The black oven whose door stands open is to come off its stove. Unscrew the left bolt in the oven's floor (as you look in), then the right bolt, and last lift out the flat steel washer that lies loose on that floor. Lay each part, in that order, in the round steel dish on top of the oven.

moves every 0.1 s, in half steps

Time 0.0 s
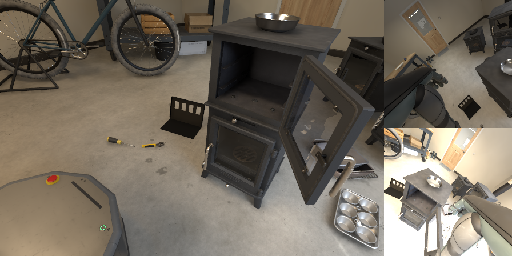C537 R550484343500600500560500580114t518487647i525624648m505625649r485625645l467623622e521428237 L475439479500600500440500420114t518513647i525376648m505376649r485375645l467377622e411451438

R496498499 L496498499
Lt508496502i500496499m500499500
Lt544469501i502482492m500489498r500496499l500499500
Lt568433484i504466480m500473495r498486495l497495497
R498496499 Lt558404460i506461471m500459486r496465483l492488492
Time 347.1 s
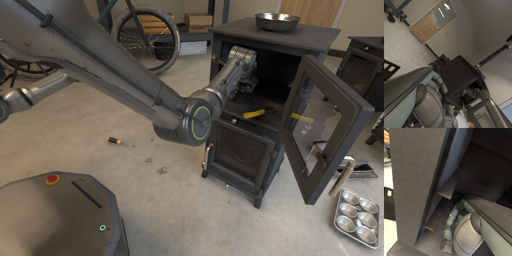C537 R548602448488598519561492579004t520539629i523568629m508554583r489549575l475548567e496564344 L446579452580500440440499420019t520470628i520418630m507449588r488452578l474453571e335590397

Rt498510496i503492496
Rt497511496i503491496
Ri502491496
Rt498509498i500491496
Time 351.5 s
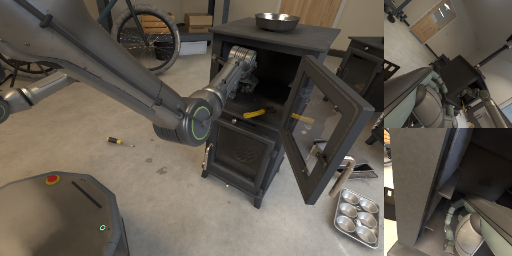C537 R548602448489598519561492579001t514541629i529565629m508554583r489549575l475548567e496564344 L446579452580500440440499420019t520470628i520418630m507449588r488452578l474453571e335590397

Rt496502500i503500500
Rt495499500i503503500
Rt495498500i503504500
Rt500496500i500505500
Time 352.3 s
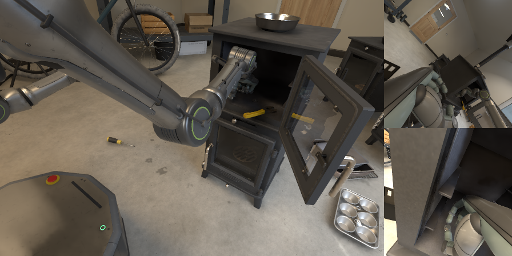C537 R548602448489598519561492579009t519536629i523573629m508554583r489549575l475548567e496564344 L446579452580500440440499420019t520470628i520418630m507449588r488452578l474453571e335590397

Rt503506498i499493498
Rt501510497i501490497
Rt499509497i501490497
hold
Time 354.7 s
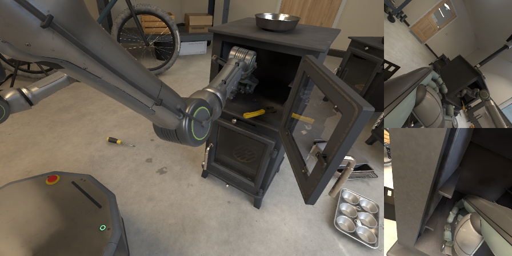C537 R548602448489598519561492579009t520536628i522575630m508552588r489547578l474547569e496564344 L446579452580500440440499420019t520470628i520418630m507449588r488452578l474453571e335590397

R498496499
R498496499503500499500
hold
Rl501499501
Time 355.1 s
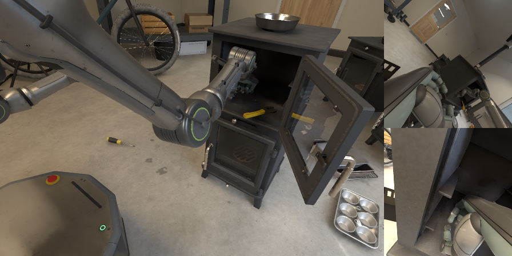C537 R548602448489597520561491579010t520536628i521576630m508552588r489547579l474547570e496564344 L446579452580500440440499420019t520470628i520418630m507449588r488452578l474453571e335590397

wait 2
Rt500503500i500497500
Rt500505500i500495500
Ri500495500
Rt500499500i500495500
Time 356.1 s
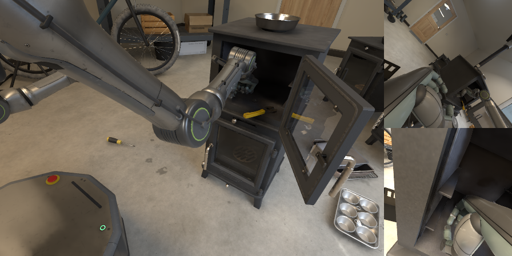C537 R548602448489597520561491579004t521538627i522569629m508552588r488548578l475546571e496564344 L446579452580500440440499420019t520470628i520418630m507449588r488452578l474453571e335590397

Rt501507498i501494497r500500496l501500497
Rt501505498i501495498m500500496l501501497
Rt501506498i501494498m500500496r500500496l501501497
Rm500500496l501500497
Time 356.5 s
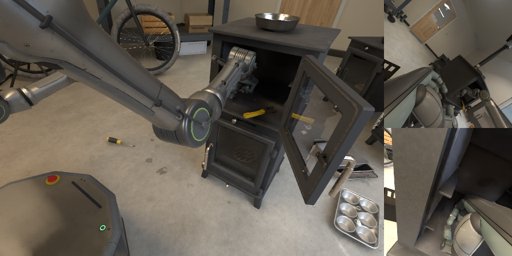C537 R548602448489597520561491579003t521539628i522568630m508552582r489547573l475547566e496564344 L446579452580500440440499420019t520470628i520418630m507449588r488452578l474453571e335590397

Rm500500496r500500497l500500497
Rm500500496r500501497l500500497
hold
Rm500500497r499501497l500501497
hold
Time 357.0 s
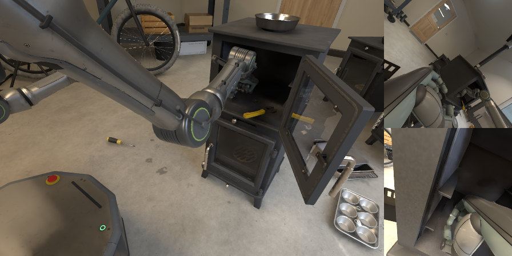C537 R548602448489597520561491579003t521539628i522568630m508552577r488548569l475548562e496564344 L446579452580500440440499420019t520470628i520418630m507449588r488452578l474453571e335590397

Rm500501498r499501498
Rr500502499l500501499
hold
hold
Rm500501499r499502499l500501500
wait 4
Rm500500501r500500501l500500501
Rt500499500i500503500m500500502r500499502l500499502
Rt500497500i500505500m500499503r500499503
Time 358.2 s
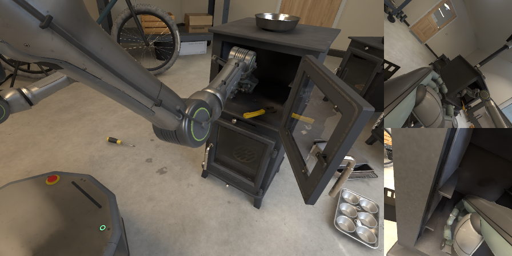C537 R548602448489597520561491579005t521539628i522570630m508554576r488551568l473549562e496564344 L446579452580500440440499420019t520470628i520418630m507449588r488452578l474453571e335590397

Rm500499503l501499502
R500496500500500500500t501497500i499502500m500500503r500500502l501500502
Rr500500502l501500502
Rm500500502
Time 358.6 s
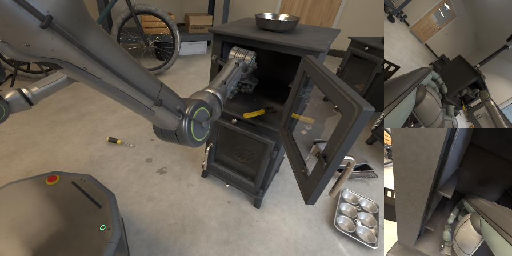C537 R548602448489597520561491579010t521536628i521573630m508553579r488550571l474549565e496564344 L446579452580500440440499420019t520470628i520418630m507449588r488452578l474453571e335590397

Rt501502500i501497500m500500502r500500502l500500501
Rt501507498i501493498l500500501
Rt501511497i502489497
R498498499t498509498i501490497m500500501l501500501
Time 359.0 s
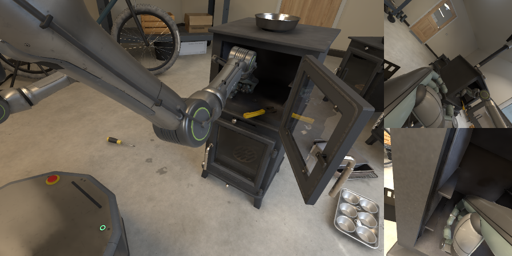C537 R548602448489597520561491579003t522540627i522568629m508553581r488550573l474549566e496564344 L446579452580500440440499420019t520470628i520418630m507449588r488452578l474453571e335590397

hold
Rt498508497i502492496
Rt497508497i503492496r500499501
Rt496509497m500500501
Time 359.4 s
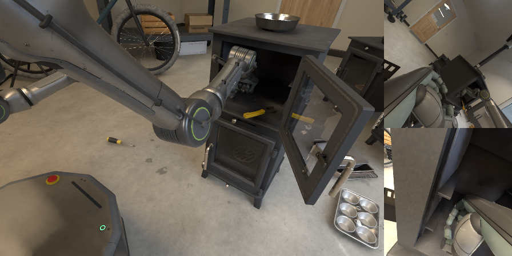C537 R548602448489597520561491579002t520541628i524568630m508553581r488550573l474549566e496564344 L446579452580500440440499420019t520470628i520418630m507449588r488452578l474453571e335590397

Ri503491496
Rt497510497
Rt498510497i501491496
Ri500491496l500500501
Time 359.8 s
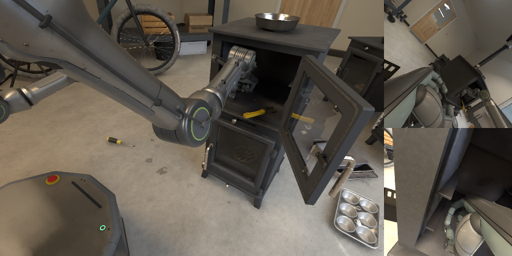C537 R548602448489597520561491579000t515543628i528565630m508553582r488549574l474549566e496564344 L446579452580500440440499420019t520470628i520418630m507449588r488452578l474453571e335590397

Rt495500500i503499499
Rt494498500i504502500
Rt494497500i504506501
Rt498495501i502506501
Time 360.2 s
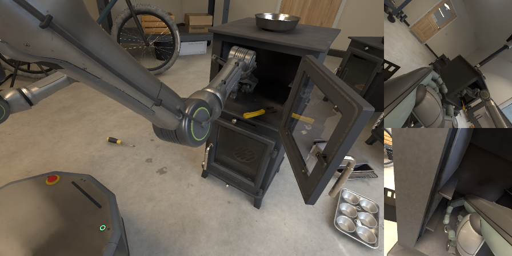C537 R548602448489597520561491579000t509542627i533567630m508553582r488549574l474549567e496564344 L446579452580500440440499420019t520470628i520418630m507449588r488452578l474453571e335590397

Rt504495501i496505500
Rt510494501i491505500
Rt511495501i489503500
Rt508499500i493500500
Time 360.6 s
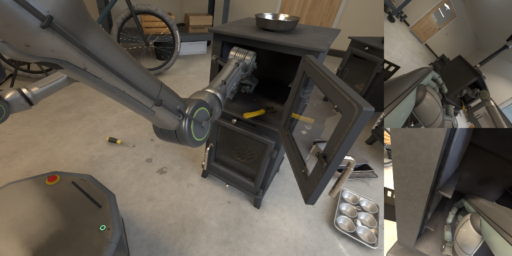C537 R548602448489597520561491579009t520536628i523573630m508553582r488549574l474549567e496564344 L446579452580500440440499420019t520470628i520418630m507449588r488452578l474453571e335590397

Rt504504499i498495498
Rt501509498i501490497
Rt501510497i502489497
Rt498509497i501492497
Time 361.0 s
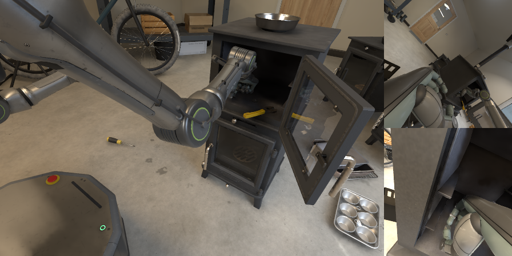C537 R548602448489597520561491579004t522538628i522568630m508553582r488549574l474549567e496564344 L446579452580500440440499420019t520470628i520418630m507449588r488452578l474453571e335590397

hold
Rt497510496i502492496
Rt497510496i503491496
Rt497511496i504491496
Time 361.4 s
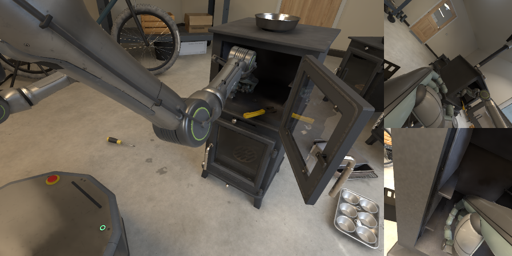C537 R548602448489597520561491579003t518539629i524567630m508553582r488549574l474549567e496564344 L446579452580500440440499420019t520470628i520418630m507449588r488452578l474453571e335590397

Rt497511496i503490496
hold
Rt498512496i500492496
hold
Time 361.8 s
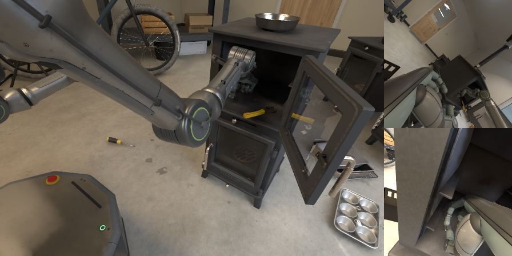C537 R547602448489597520561491579000t514541628i530563629m508553582r488549574l474549567e496564344 L446579452580500440440499420019t520470628i520418630m507449588r488452578l474453571e335590397

Rt495501500i503502500
Rt494498500i504506501
hold
Rt502496499i499506500
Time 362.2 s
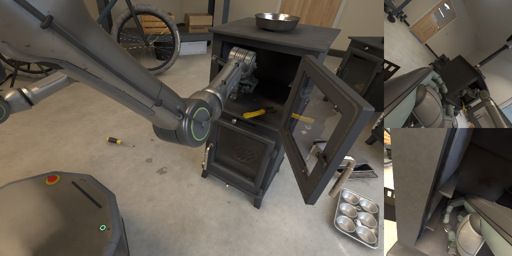C537 R548602448489597520561491579003t508540628i534568630m508553582r488549574l474549567e496564344 L446579452580500440440499420019t520470628i520418630m507449588r488452578l474453571e335590397

Rt509496500i493505500
Rt512496500i489505500
Rt510498500i491502500
Rt505502499i495497499
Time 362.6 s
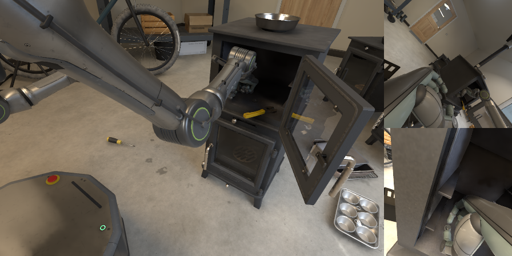C537 R548602448489597520561491579009t521536628i522573630m508553582r488549574l474549567e496564344 L446579452580500440440499420019t520470628i520418630m507449588r488452578l474453571e335590397

Rt502507498i500492498
Rt501510497i502489497
Rt499509497i502491497
Rt498509497i501492497
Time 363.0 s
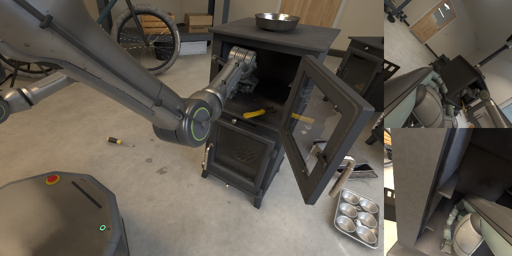C537 R548602448489597520561491579004t521539628i523567629m508553582r488549574l474549567e496564344 L446579452580500440440499420019t520470628i520418630m507449588r488452578l474453571e335590397

hold
Rt497510496i502492496
Rt497510496i503492496
Rt497511496i504491496
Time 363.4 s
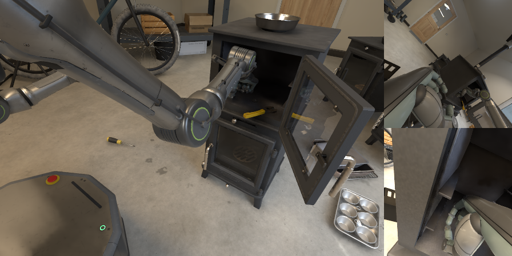C537 R548602448489597520561491579002t517540628i525567630m508553582r488549574l474549567e496564344 L446579452580500440440499420019t520470628i520418630m507449588r488452578l474453571e335590397

Rt498511496i502491496
Rt498512496
Ri499492496
Rt496502500i503500500
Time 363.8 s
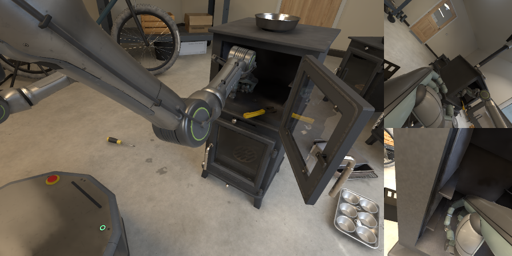C537 R548602448489597520561491579000t513541628i530564629m508553582r488549574l474549567e496564344 L446579452580500440440499420019t520470628i520418630m507449588r488452578l474453571e335590397

Rt495499500i504503500
Rt495498500i504505501
Rt500496499i501505500
Rt506496500i495505500
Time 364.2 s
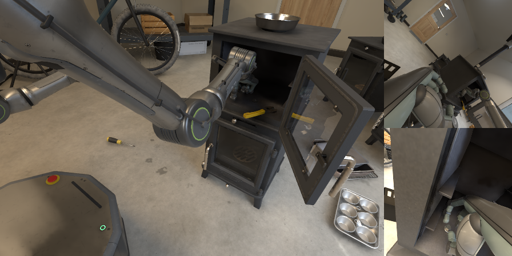C537 R548602448489597520561491579004t510539628i533569630m508553582r488549574l474549567e496564344 L446579452580500440440499420019t520470628i520418630m507449588r488452578l474453571e335590397

Rt511496500i490505500
Rt511498500i489503500
Rt507500499i494499499
Rt503505498i498494498
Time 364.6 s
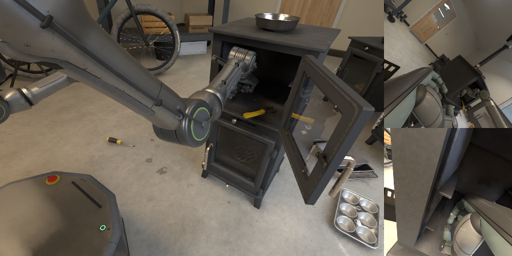C537 R548602448489597520561491579008t522537628i521572629m508553582r488549574l474549567e496564344 L446579452580500440440499420019t520470628i520418630m507449588r488452578l474453571e335590397

Rt501510497i501490497
Rt499510498i502490497
hold
Rt498509497
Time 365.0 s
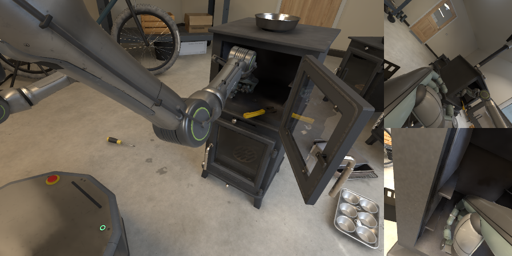C537 R548602448489597520561491579004t521539629i522568630m508553582r488549574l474549567e496564344 L446579452580500440440499420019t520470628i520418630m507449588r488452578l474453571e335590397

Rt498509496i502491496
Rt497510496i503491496
Rt497511496i503491496
Rt497511496i502491496
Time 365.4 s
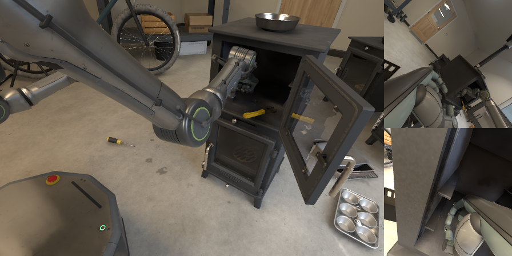C537 R548602448489597520561491579002t516540628i526567630m508553582r488549574l474549567e496564344 L446579452580500440440499420019t520470628i520418630m507449588r488452578l474453571e335590397

Rt499512496i501491496
Ri500491496
Rt497503500i503499500
Rt496501500i504501500
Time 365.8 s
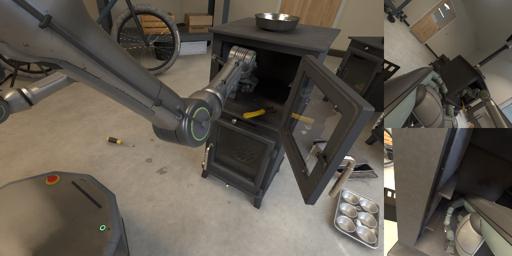C537 R548602448489597520561491579000t512541629i530564629m508553582r488549574l474549567e496564344 L446579452580500440440499420019t520470628i520418630m507449588r488452578l474453571e335590397

Rt494499499i504504500
Rt497497499i502505500
Rt503496500i497505500
Rt510496500i492505500
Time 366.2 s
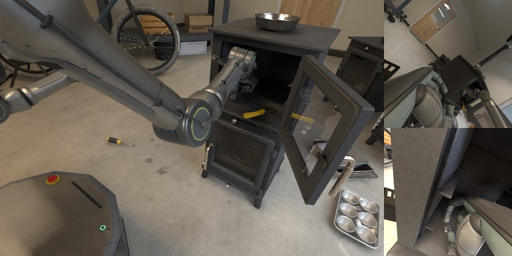C537 R548602448489597520561491579006t511538628i531570630m508553582r488549574l474549567e496564344 L446579452580500440440499420019t520470628i520418630m507449588r488452578l474453571e335590397

Rt513497500i489504500
Ri492501500
Rt504503499i496496499
Rt501508498i500491498
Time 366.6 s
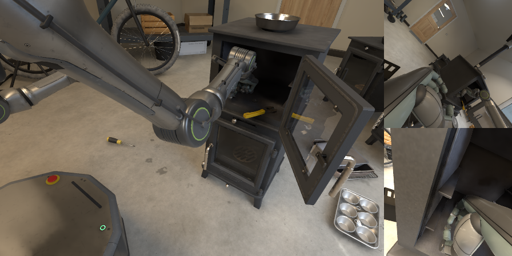C537 R548602448489597520561491579006t522538627i522570629m508553582r488549574l474549567e496564344 L446579452580500440440499420019t520470628i520418630m507449588r488452578l474453571e335590397

Rt501511497i502489497
Rt499509497
Rt498509497
Ri502491496
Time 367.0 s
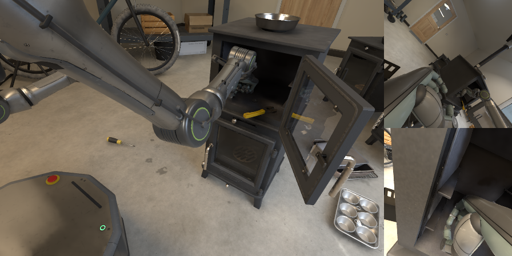C537 R548602448489597520561491579004t520539628i522568630m508553582r488549574l474549567e496564344 L446579452580500440440499420019t520470628i520418630m507449588r488452578l474453571e335590397

Rt497510496
Rt497510496i503491496
Rt497511496
Rt498511496i502491496
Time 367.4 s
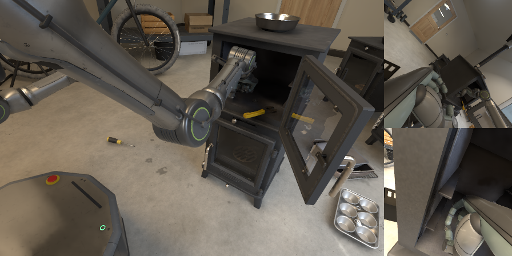C537 R548602448489597520561491579002t516540629i527566630m508553582r488549574l474549567e496564344 L446579452580500440440499420019t520470628i520418630m507449588r488452578l474453571e335590397

Rt499512496i501491496
Rt499512496
Rt496502500i503501500
Rt495499499i504505500
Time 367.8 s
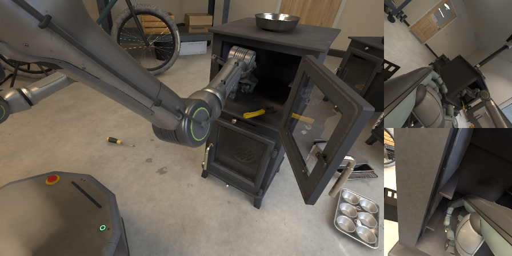C537 R548602448489597520561491579000t512542629i531563629m508553582r488549574l474549567e496564344 L446579452580500440440499420019t520470628i520418630m507449588r488452578l474453571e335590397

Rt495498499
Rt501496500i500505501
Rt507496500i494505500
Rt511496500i489505500
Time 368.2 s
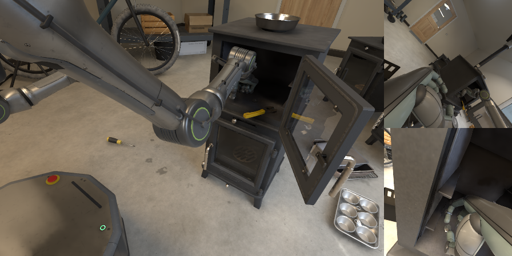C537 R548602448489597520561491579007t514538628i529571630m508553582r488549574l474549567e496564344 L446579452580500440440499420019t520470628i520418630m507449588r488452578l474453571e335590397

Rt510497500i490503500
Rt507501499i495498499
Rt503506498i499493498
Rt501510497i501489497
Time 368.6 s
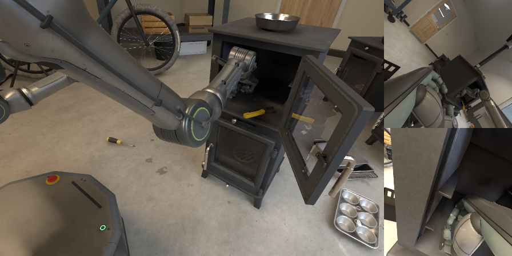C537 R548602448489597520561491579005t522538627i522569629m508553582r488549574l474549567e496564344 L446579452580500440440499420019t520470628i520418630m507449588r488452578l474453571e335590397

Rt499509498i502490497
Rt498509497
hold
Rt497510496i502492496
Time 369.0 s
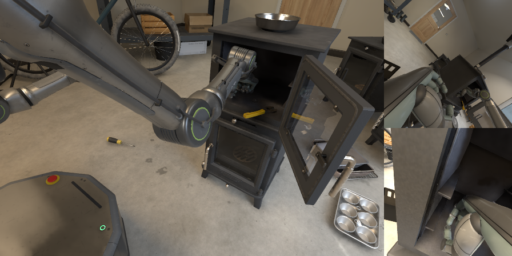C537 R548602448489597520561491579003t520539628i523567630m508553582r488549574l474549567e496564344 L446579452580500440440499420019t520470628i520418630m507449588r488452578l474453571e335590397

Ri503492496
Rt497511496i503491496
Ri502491496
Rt498512497
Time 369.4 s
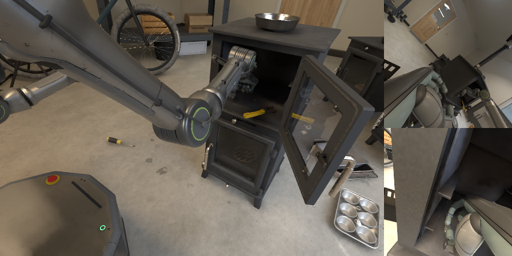C537 R548602448489597520561491579000t516542627i528565629m508553582r488549574l474549567e496564344 L446579452580500440440499420019t520470628i520418630m507449588r488452578l474453571e335590397

Ri500492496
Rt495501500i502500500
Rt494499500i504502500
Rt494497500i504506501
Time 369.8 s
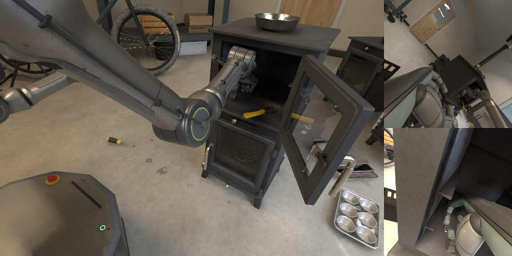C537 R548602448489597520561491579000t511543627i532565629m508553582r488549574l474549567e496564344 L446579452580500440440499420019t520470628i520418630m507449588r488452578l474453571e335590397

Rt498495501i502505501
Rt503494501i496505500
Rt509494501i491505500
Rt511495501i489504500
